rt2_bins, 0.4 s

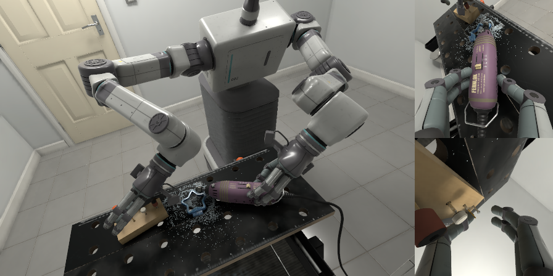R 663 -611 52, 29 -85 -44, 77 -7 64, 30, tips 0 -26 146, 12 21 147, -12 21 147. L 717 -284 35, -10 -73 -68, -78 48 -40, 42, tips 0 30 145, 12 -28 146, -12 -30 147. Camera 988 -438 466, -76 17 -63, 34 93 -16

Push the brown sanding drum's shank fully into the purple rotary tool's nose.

0 127 134 143 126 131 127 200 128 132 127 128 128 128 128 128 128 128 128 128 128 128 128 200 128 128 128 128 128 128 128 128 128
